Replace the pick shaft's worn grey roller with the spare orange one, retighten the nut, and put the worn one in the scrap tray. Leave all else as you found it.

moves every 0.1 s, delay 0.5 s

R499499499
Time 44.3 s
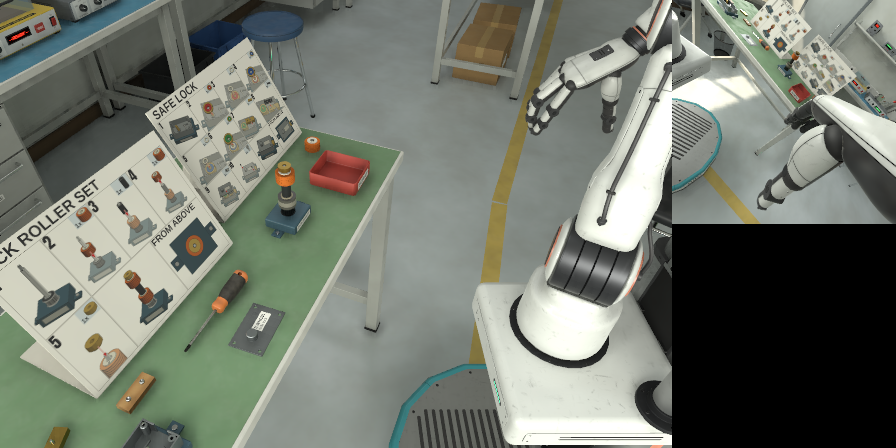C543 R632655502500600500400500500136t521485675i530648677m506649678r482650673l460647646e617563420

hold
Ri501500500m501500500r500485502l500497502
Ri503500500m502500500r501441491l502469509
Rm503500500r502417458l509424494
Ri502501500r503433425l510416454
Rr502472437l506449436
Rr501496469l501488453
Rr501500493l500502480
Rr500500497
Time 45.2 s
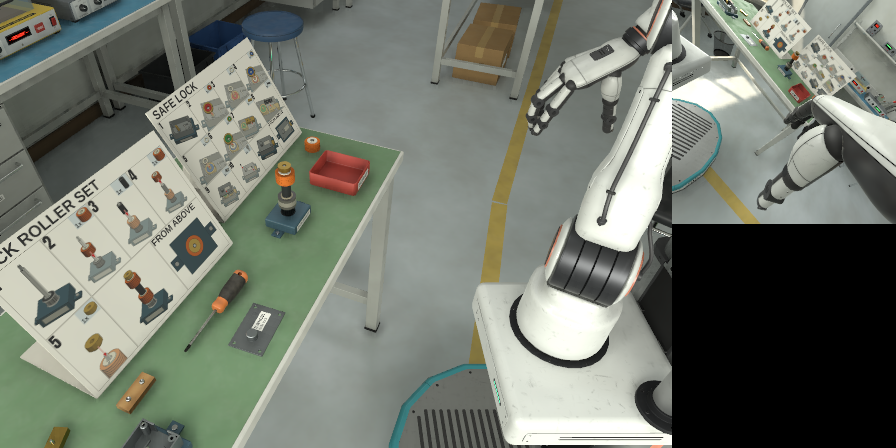C543 R632655502500600500400500500136t521485675i532648677m507649678r483604669l462623654e617563420

R492499498500502500500r500500498l501500497
R482498497500504499500l501500498
R469497496500507499500
R456495495500511500500
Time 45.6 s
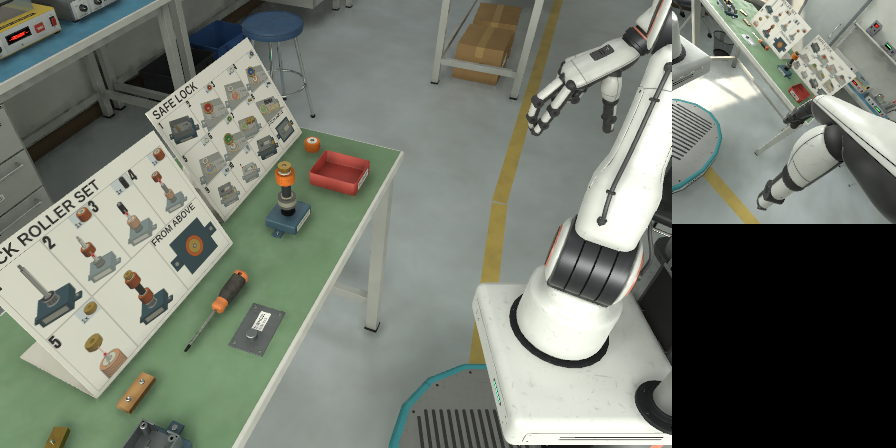C543 R632655502499600500400499500136t521484675i533648677m509649678r485557596l469554590e617563420

R449495494501513500500
R445494493501514500500
R444495493501515501500
R445495493501514501500i501499500
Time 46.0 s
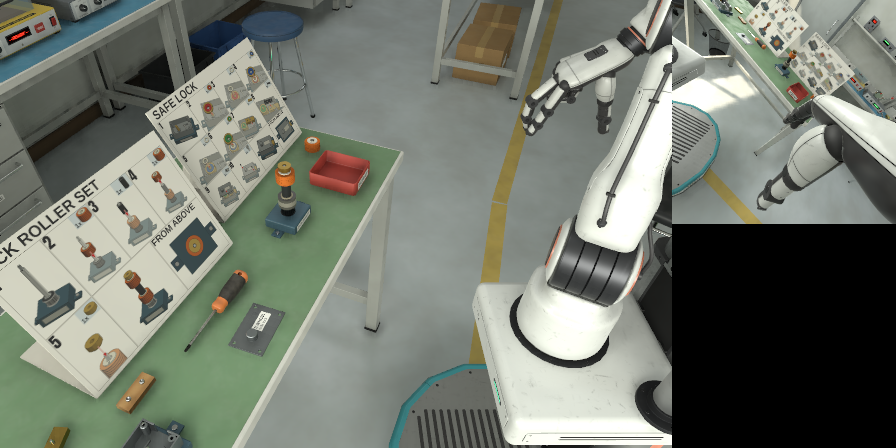C543 R629655501500600500400500503136t521484675i533648677m509649678r486557594l470555585e615562418

R444495493502514501500t500506502i500494501m500494500
R443495493502515501500t500511501i500489500m500488500
R444496493502515501500t500511501m500488500
R445496493502514501500t500511500i501496498m500488500
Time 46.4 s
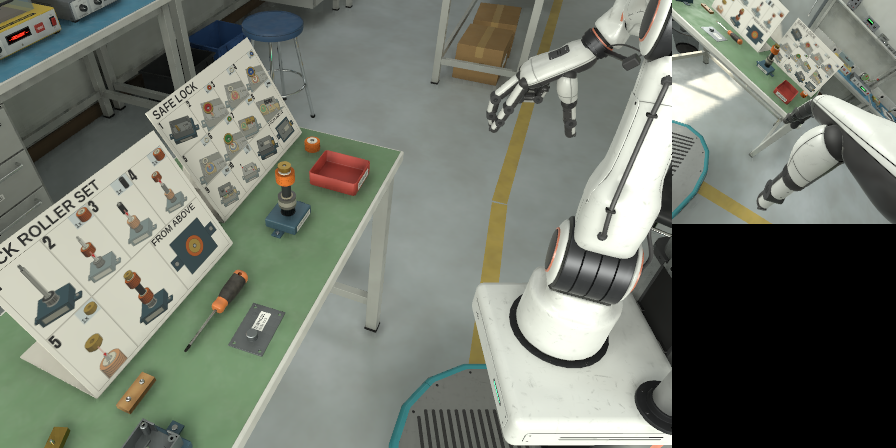C543 R608654499501600499402501521136t521484675i533648677m509649678r486557594l470555585e606558406

R445497493502514502500t500511500i501494499m500488500
R444497493502514502500t500511500i500489500m500488500
R446497493502514501500t500511500i500488500m500488500
R451497494502512501500t500511500i500488500m500488500
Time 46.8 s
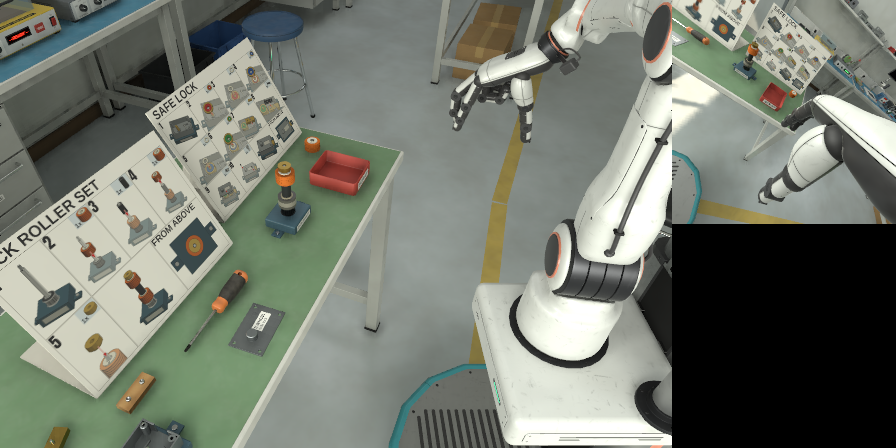C543 R581652495501600499411502545123t522493677i533636680m509640678r486557594l470555585e599556390

R453498495501512502500t500510500i500488500m500488500
R455499495501512502500t500509500i500488500m500488500
R456499495502511501500t500509500i500488500m500488500
R457499495502510501500t500509500i500488500m500490500
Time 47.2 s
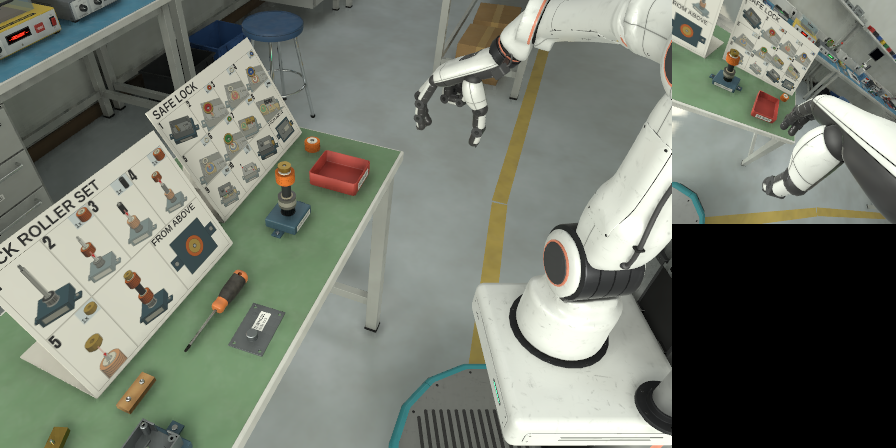C543 R558651492501600499423502563097t522507677i534626678m509624678r486557594l470555585e600557379

R458499495501510501500t500510500i500495500m500495500
R458499495501511501500t500502500i500498500
R456500495501511501500t501517497i499490498m500490497r500501497l500501497
R454501495501511501500t500503500i500498500m500499500r500501500l500501500
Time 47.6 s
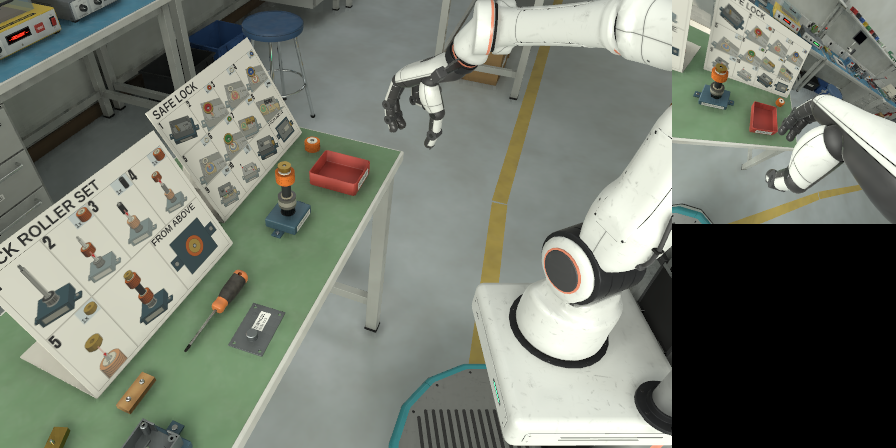C543 R538651489501600499436502577068t522520677i534610678m509608678r486557594l470555585e604557378

R451502495501512501500t500509498i500496499m500497499r500501500l501500500
R448502494500514501500t499496501i500504501m500505501r500500502l501500501
R446503493500515501500m500503501
R445505494501514501500i500503501
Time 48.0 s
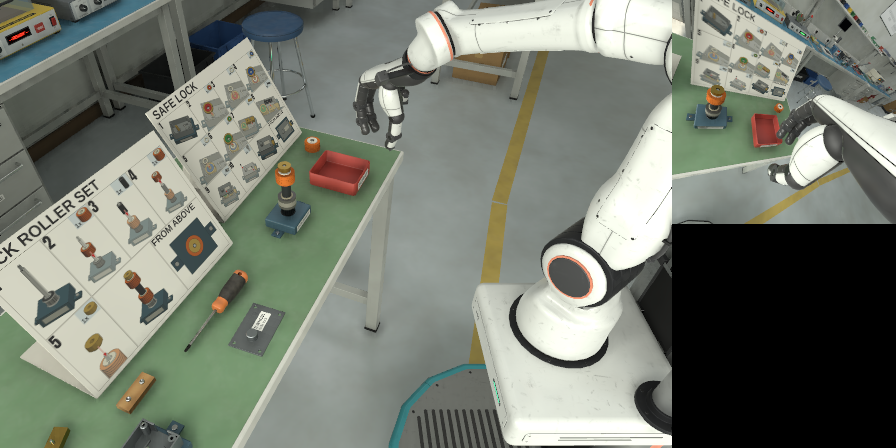C543 R520651487501600500449501586051t522529677i534602678m509601678r486557594l470555585e604557384

R447506494501513501500
R450506494500513501500
R458506495500511501500
R471505496500508501500
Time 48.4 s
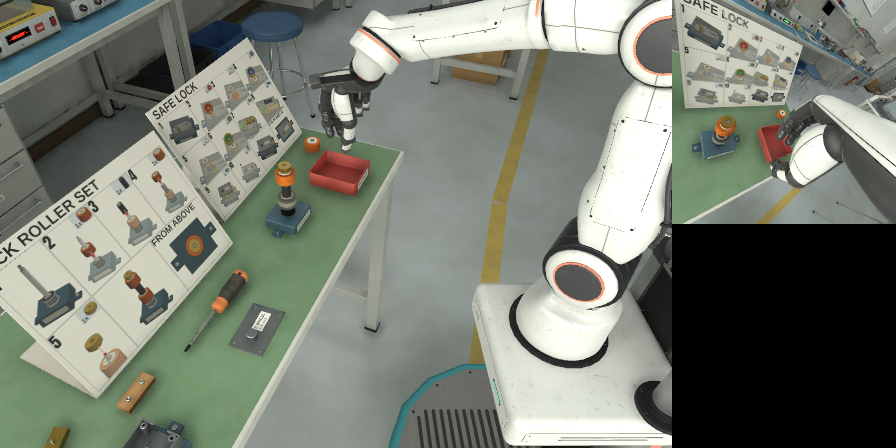C543 R498652484501600499467501594041t522536676i533598678m509599677r486557593l470556584e594556394

R483503497500504501500
R495500499500501501500
hold
hold
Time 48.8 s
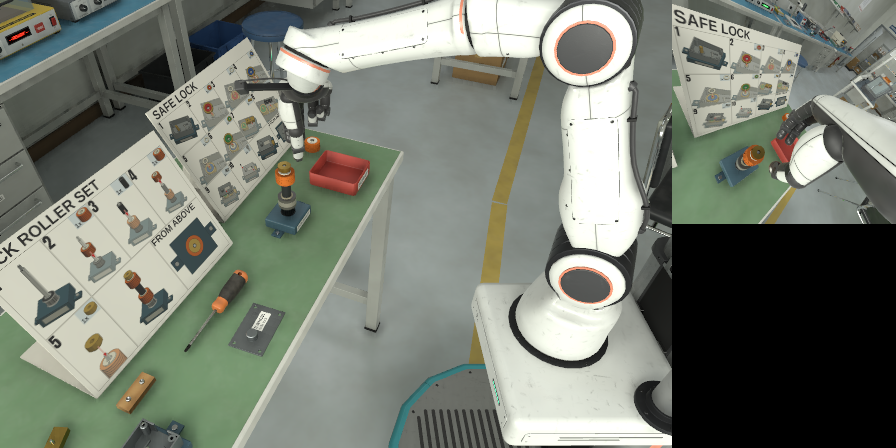C543 R478654482501600500486500599045t521533677i533600678m509600678r486557594l470556584e575561403

hold
hold
hold
R501498500
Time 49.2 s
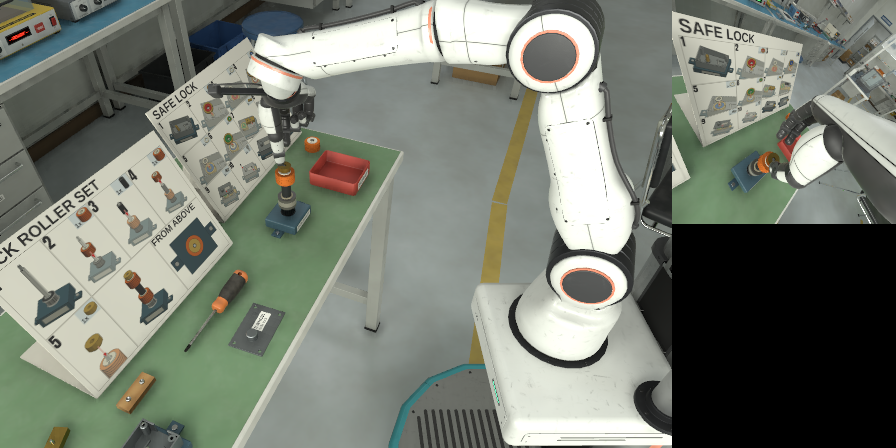C543 R469656480500600500494500600045t521533677i533600678m509600678r486557594l470556584e566564405

hold
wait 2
R504508496
R506517494t500503500i500496500m500497500
R505521495t500509500i500491500m500491500
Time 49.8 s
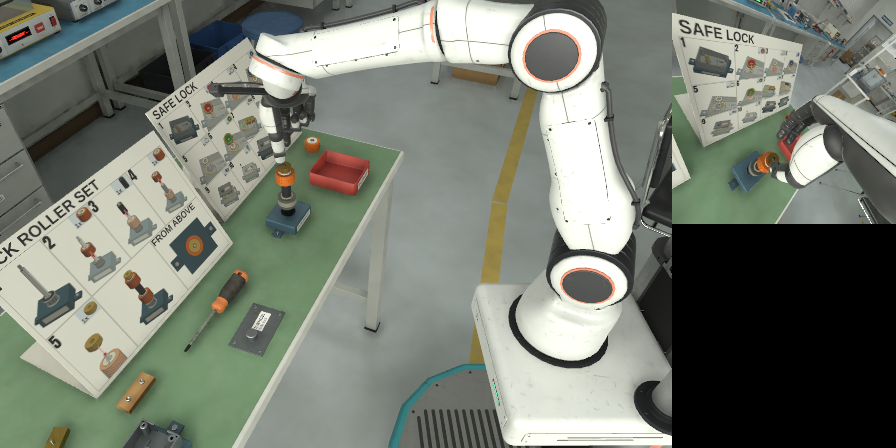C543 R469656481500600500493500600045t521533677i533600678m509600678r486557594l470556584e567564405

R502518498t500512500i500487500m500488500
R501512500t500511500i500487500m500488500
R501504500t500510500m500488500
Rt500497500i500493500m500499500
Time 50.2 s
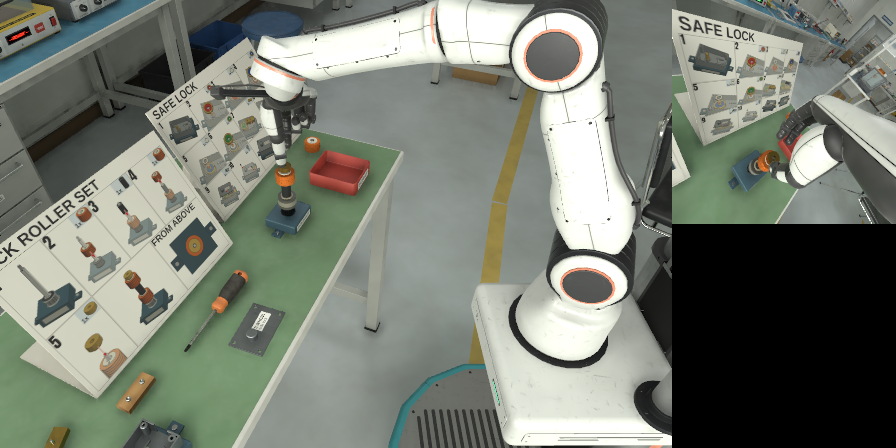C543 R470658480500600500493500600045t521533677i533600678m509600678r486557594l470556584e567564405

Rt501507498i499496499m500497498r500500499
Rt502519494i498491496m500492495r500500496l500500497
Rt503531489i497487494m499486493
Rt502524492i498489496m499489495r500500496l501501496
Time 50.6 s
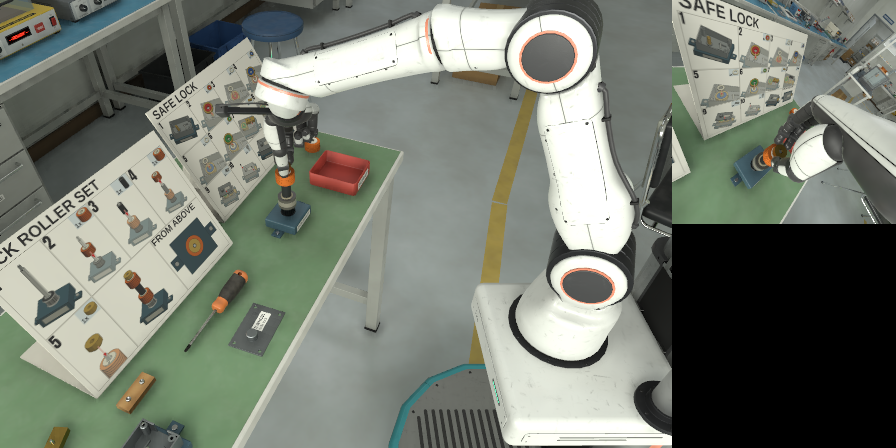C543 R471665479500600500493500600021t521544677i534586679m509587679r486557594l470556584e566564406

Rt501521493i498490496m499490496r500500496l501501496
R501499500500494500500r500500496
R501499500500483500500i498489496r500501496l500501497
R501499500500476500500t501524492i498488496m500489495r500501496l500501497
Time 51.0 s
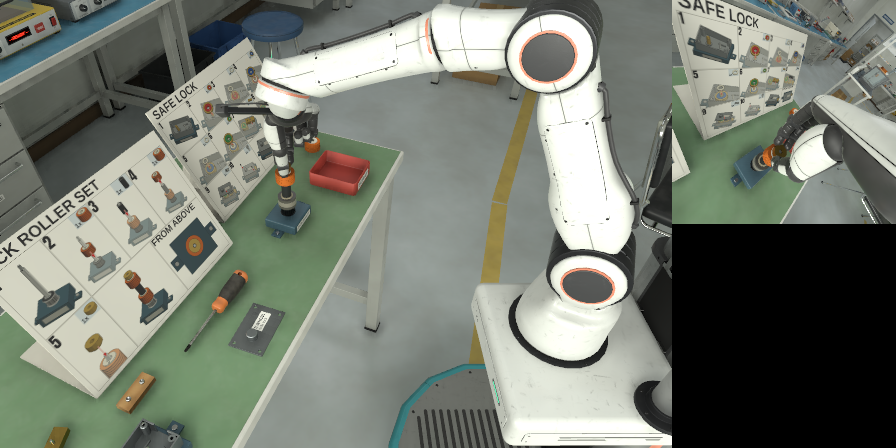C543 R471665479500600500493500600020t522544677i534584679m509586678r486557592l470556584e566564406

R501499500500473500500t500526491i498487495r500501496l500501497
R501499499500473501500t498529490i497485495m500489495r500501496l500501497
R501499499500473501500t496530489i497484494m500488495l500501497
R501499500499474501500t494529489i497483494m500489495r499502498
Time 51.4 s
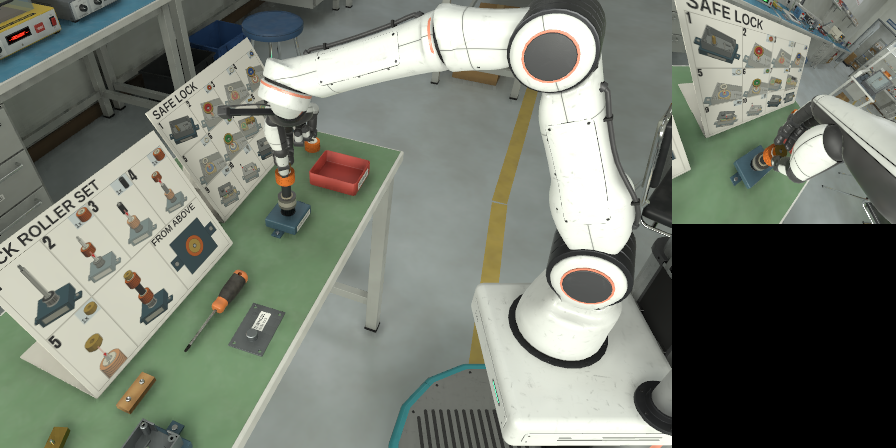C543 R471665479500600500490500599018t522545676i534584678m508585678r486557587l470557578e566564405

R502499500499478501500t492528490
R502499501500480501500
R502499501500480501500t489527490m501488495r500502499
R502499501499480501500
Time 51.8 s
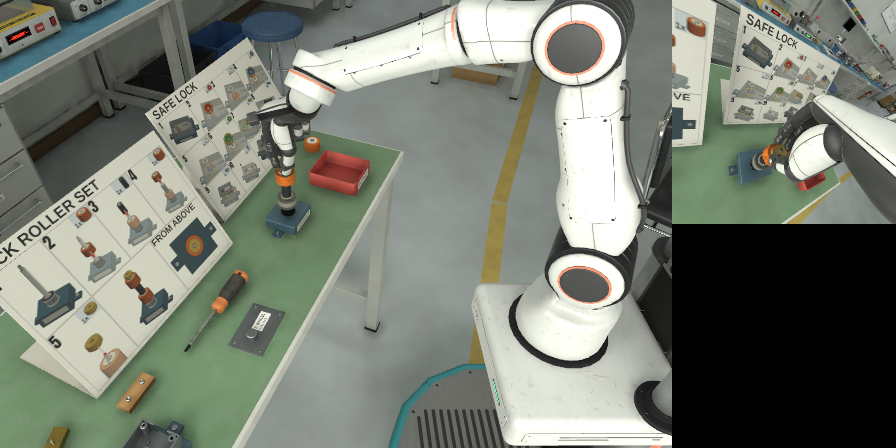C543 R471665479501600500449500586017t528546676i534585678m508584677r486558581l469559574e573561405

R502499501499481501500t488527490i497485495
R502500501499481501500
R502500502499480500500
R502500503499482500500t496518494i498492497m500490496
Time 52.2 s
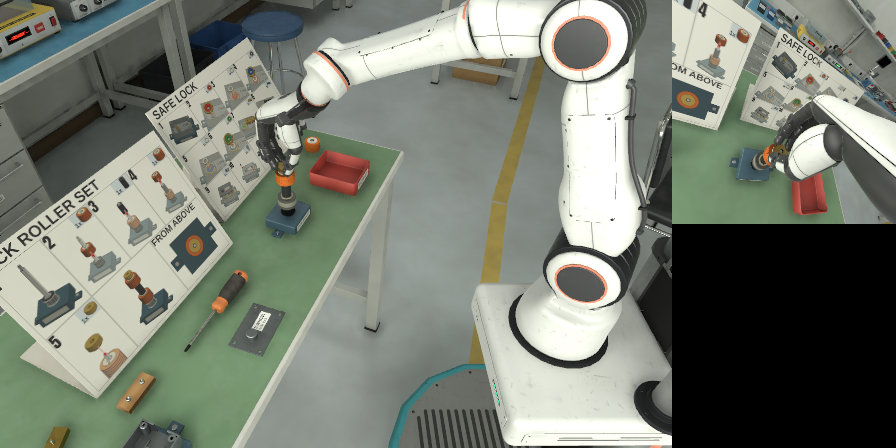C543 R471665479501600501424500565015t530548676i534583678m508584677r486560580l469559573e576561406

R501500504500490501500t501504499i500499499m500497499
R499500504500497501500t502500500i500501500m500499500
R496500505t501500500i500502500m500501500
R492500505t500500499i499502500m500502500
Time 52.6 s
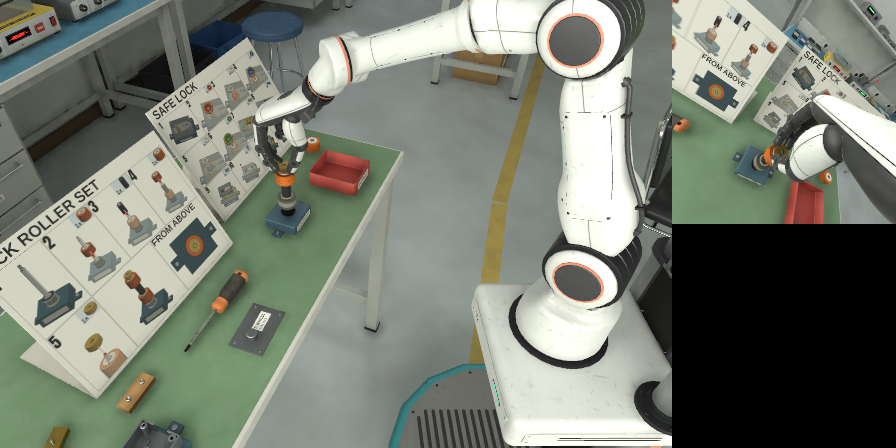C543 R470665478501600500408500540016t523547676i534582678m509587678r486561579l469559572e576561408

R490500504t499501499i500503500m500504500
R489501505t497501498i500509500m500507500r500499502l500499502
R490500511t495498498i500514500m500511500r500496505l501498505
R490501515t493496498i500517500m500514500r500497509l500499504
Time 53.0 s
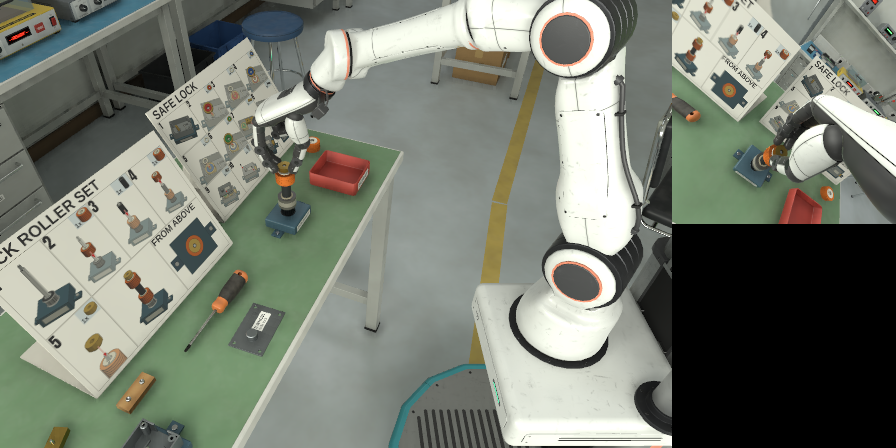C543 R470665479500600501404500528020t525544677i535583678m509587678r486561579l469559572e575562411

R488500515500500501500t493501498r500500506l501498507
R486500510t495505498r500500504l500500505
R484499503t499507499r500500503
R484499497t502507499r500500503l500500502
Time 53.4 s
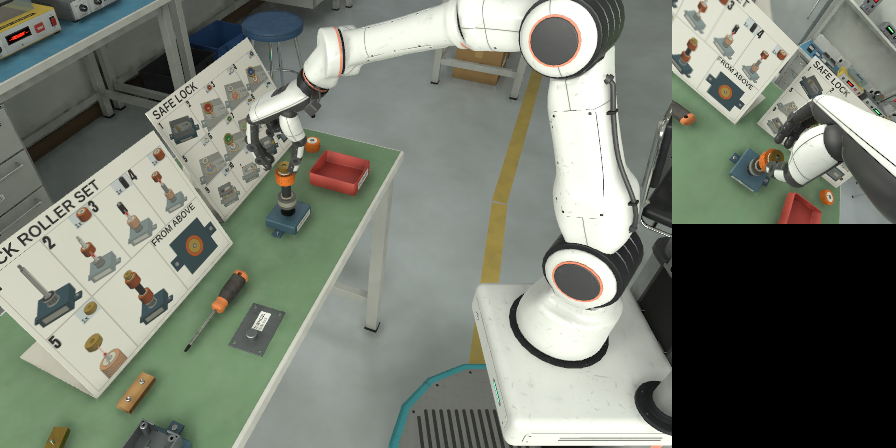C543 R467665481501600500404501528042t527528678i534590677m509593678r486560581l469558574e573564413

R486498491t504507500r500500503
R490499487t506506500r500500503l501499502
R496499483t507503501r500499502
R502500482t507499501l501499501
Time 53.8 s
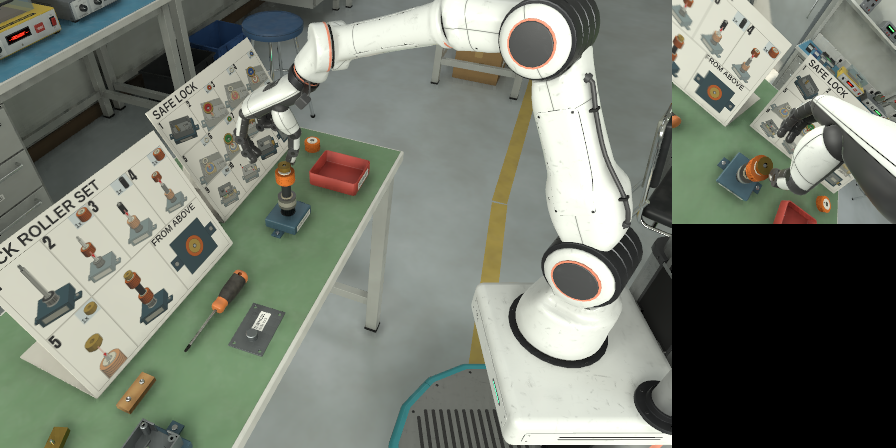C543 R462665486501600500404501527061t517522676i534604678m509605678r486559588l469556581e568567418

R508499484t507495502l501499501
R513500487t505492502
R517500493t502489502
R519500499t498487502
